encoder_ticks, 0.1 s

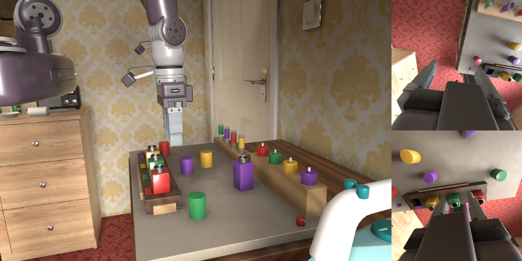R joints -24 34 23 112 3 11 19, 358 -56 142, 0 1 -100, 2 -100 -1, 50. L joints 21 20 28 100 0 31 -21, 408 321 227, 1 0 -100, -1 -100 0, 94. Torso joints 810. Base. Camera 262 -658 291, 23 95 -22, 97 -25 -4
1780,2429,2310,3328,2082,2171,2269,50,2284,2281,2363,3185,2049,2404,1805,94,810,0,0,2048

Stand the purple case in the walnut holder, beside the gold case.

1844,2478,2276,3244,2056,2236,2209,50,2284,2280,2363,3186,2049,2403,1805,94,810,0,0,2048
